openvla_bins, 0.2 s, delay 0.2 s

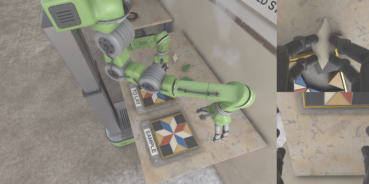R 333 147 688, 6 55 83, -29 -79 54, 126, tips 18 -74 147, 18 74 147, -18 74 147, -18 -74 147. L 153 -161 1047, 6 54 84, 100 -1 -7, 14, tips 18 16 145, 18 -15 146, -18 -15 145, -18 18 146. Base. Camera 867, -6 -55 -83

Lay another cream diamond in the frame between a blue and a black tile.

128 128 128 128 128 128 255 128 128 128 128 128 128 128 128 128 128 128 128 117 152 117 128 131 133 0 128 128 128 128 128 128 128 128 128 128 128 128 128 128 128
